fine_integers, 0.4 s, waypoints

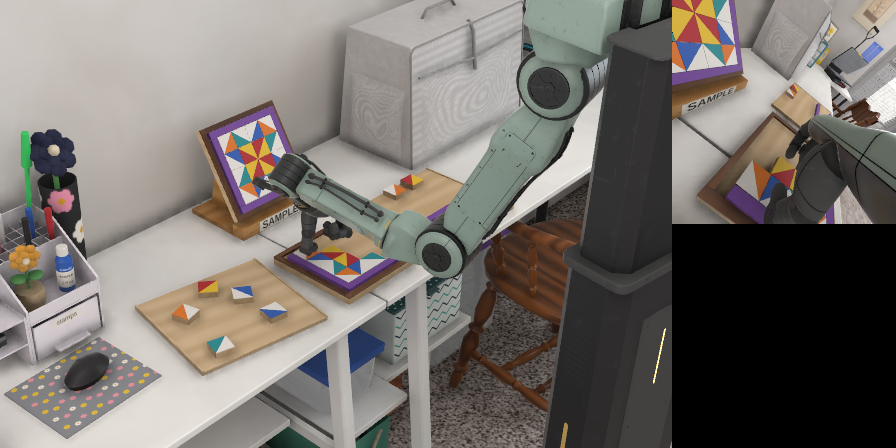R 602 57 50, 0 0 -100, 20 -98 0, 27, tips 23 25 129, 23 88 131, 8 54 83, -13 49 75. Base. Camera -896 1241 1283, 66 -54 -53, -63 -78 1
60241,5731,4963,-31248,-3094,-29,2709,2269,2453,12891,2282,8787,13107,828,5357,8332,-1333,4856,7515,0,0,0

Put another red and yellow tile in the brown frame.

63235,18098,5524,-30016,-9357,-14,2626,2257,2442,12887,2185,8786,13011,828,5245,8892,-1331,4805,7966,-17,0,-1
